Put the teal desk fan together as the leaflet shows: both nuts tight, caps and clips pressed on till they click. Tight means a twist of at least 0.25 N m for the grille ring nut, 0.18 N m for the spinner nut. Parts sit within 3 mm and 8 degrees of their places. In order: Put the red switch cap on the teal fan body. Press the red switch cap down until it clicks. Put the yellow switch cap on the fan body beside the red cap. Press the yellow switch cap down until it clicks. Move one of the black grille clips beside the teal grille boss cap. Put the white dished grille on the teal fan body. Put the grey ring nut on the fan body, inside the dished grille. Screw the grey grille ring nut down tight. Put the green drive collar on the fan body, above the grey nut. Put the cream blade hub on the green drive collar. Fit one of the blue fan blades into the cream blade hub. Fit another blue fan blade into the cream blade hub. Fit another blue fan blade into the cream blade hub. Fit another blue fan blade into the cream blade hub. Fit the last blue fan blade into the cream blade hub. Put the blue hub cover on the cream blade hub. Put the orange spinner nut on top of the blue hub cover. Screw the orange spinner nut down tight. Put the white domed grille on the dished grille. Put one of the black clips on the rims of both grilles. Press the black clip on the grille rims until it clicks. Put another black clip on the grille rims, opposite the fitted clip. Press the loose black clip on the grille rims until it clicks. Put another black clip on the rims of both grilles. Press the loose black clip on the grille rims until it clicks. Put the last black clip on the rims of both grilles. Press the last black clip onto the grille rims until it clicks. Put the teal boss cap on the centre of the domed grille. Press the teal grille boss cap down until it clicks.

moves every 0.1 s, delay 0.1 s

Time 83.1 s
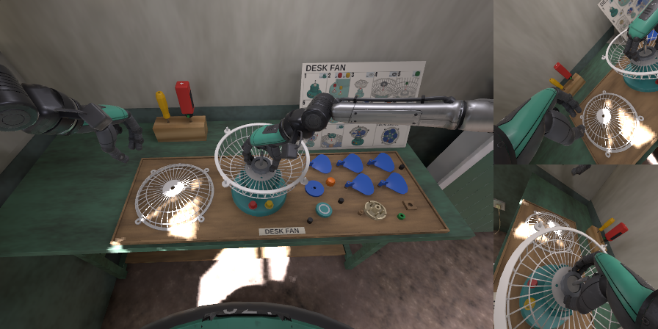C549 R511614346500600500412500548049t515516624i524580626m506581625r490540562l479539556e600539293 L437587331500600500479500402023t515472624i524434625m507435626r490460566l479461560e374537243 E500549

R500500500500531500500r500500497l500500498
R500500500500537500500
R500499500500543500500t502509499i499495499r500501497l500501498
R500499501501549500500
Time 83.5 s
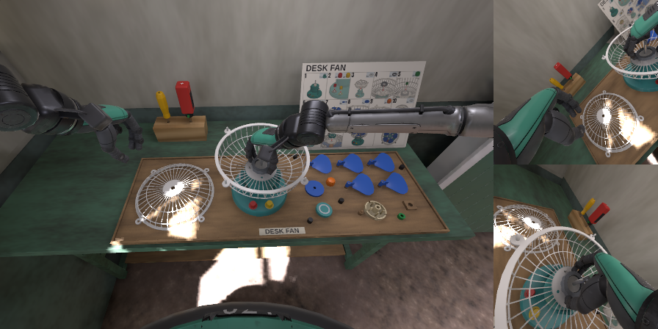C549 R511614346500600499446501584049t514517624i524580626m507581625r490540559l479540553e599540294 L437587331500600500479500402023t515472624i524434625m507435626r490460566l479461560e374537243 E500549

R500499501501554500500e476516514
R500499501501557500500r500501498l500501499
R500499501501559500500e458513520
R500498501500560500500
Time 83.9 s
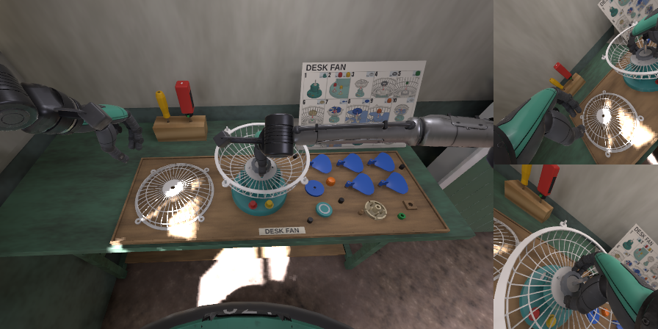C550 R511614346499600500520500598049t515516625i524580625m506580625r490541557l478541552e587547300 L437587331500600500479500402023t515472624i524434625m507435626r490460566l479461560e374537243 E500549

R500498501500560499500r499502499l500501499
R500499500500557499500t501508499i500497500m500497499r499501500e451513511
R501499499500522499500t501504500i500499500m500499500r500501500
R501498500499478499500t501500500i500501500m500501500r501499500l500499501e516485499
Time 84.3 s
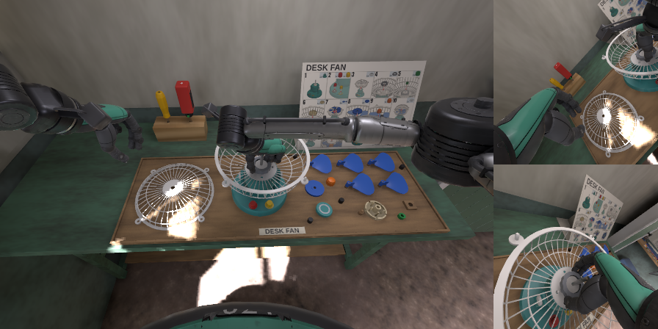C550 R511615346500600501576500565049t515515625i524580625m506580625r490543556l478542551e572551303 L437587331500600500479500402023t515472624i524434625m507435626r490460566l479461560e375537243 E500549

R501499500499449499500t500499500i500501500m500501500
R501499499500442500500t500499500i500502500m500502500r500499500e547481487
R501500498499440500500t499498500i500503500m500503500
R501500499499440500500t499497500i500503500m500503500e544484480
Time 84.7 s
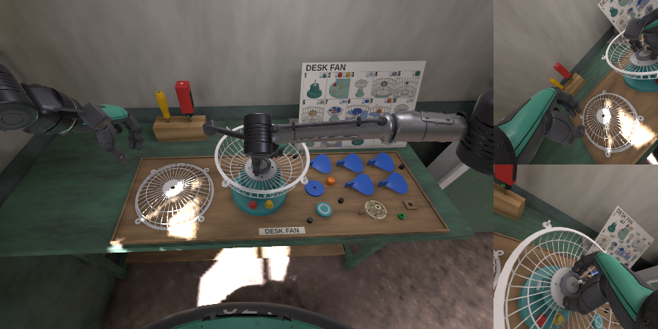C549 R511614346500600500511500599053t516513625i524581625m506582625r490542556l478541552e588544300 L437587331500600500479500402023t515472624i524434625m507435626r490460566l479461560e374537243 E500549

R500501499499441500500r500499502l501500502
R500501499499442500500t500501500i500499500m500499500r500499509l501498508e527480485
R500500499500449501500t500505500i500495500m500495500r500499509e514474492
R501499500500459502500
